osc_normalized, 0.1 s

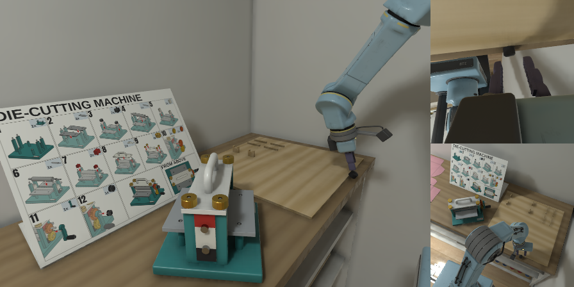R 367 -191 48, -28 -20 -94, 24 -96 14, 33. Base. Camera 228 539 336, 64 -70 -32, -75 -66 -3

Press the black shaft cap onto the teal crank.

[-0.015, -0.010, -0.042, 0.000, 0.000, 0.000, 0.09, 0.000, 0.000, 0.000]
